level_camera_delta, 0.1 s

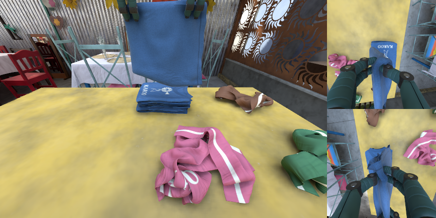R 69 -47 359, -2 98 18, 0 18 -98, 2, tips 0 -6 145, 12 11 147, -12 14 145. L -77 -42 360, 0 99 17, 1 -17 99, 0, tips 0 -1 143, 12 -17 146, -12 -19 145. Base. Head 0 35. Camera 1058, 0 57 82, 100 0 0

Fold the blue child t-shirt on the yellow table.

R499500500500500500499t500523486i500480491m500485494 L499500500500500500499t500483489i500518493m500515494 B501511503
